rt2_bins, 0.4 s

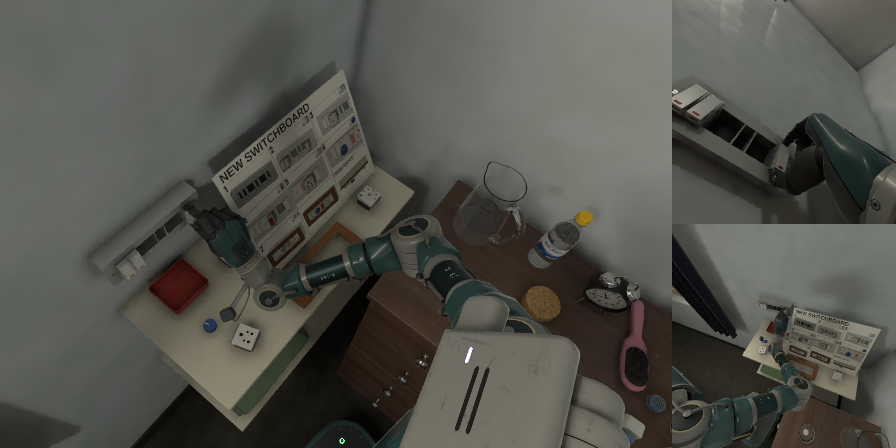R 637 -23 201, 98 19 0, -1 1 100, 25, tips 15 19 124, 14 73 125, 7 45 63, -10 42 56, -22 42 51. Base. Camera 151 142 1011, 31 -40 -86, -66 -74 11

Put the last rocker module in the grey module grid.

0 124 127 127 128 128 128 229 128 128 128 128 128 128 128 128 128 128 128 128 128 128 128 129 128 128
